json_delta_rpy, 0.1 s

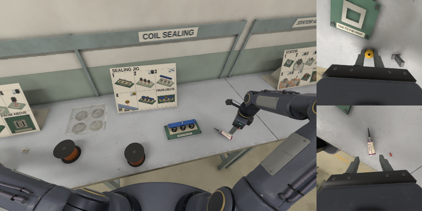R 443 -413 108, 0 0 -100, 80 -60 0, 60. L 210 826 15, 0 0 -100, 47 -88 0, 26. Base. Head 0 49. Camera 50 1 742, 66 0 -75, 0 -100 0

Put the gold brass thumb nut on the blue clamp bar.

{"left": {"position": {"x": 0.0, "y": -0.1, "z": 5.9}, "grip": 0.19}}
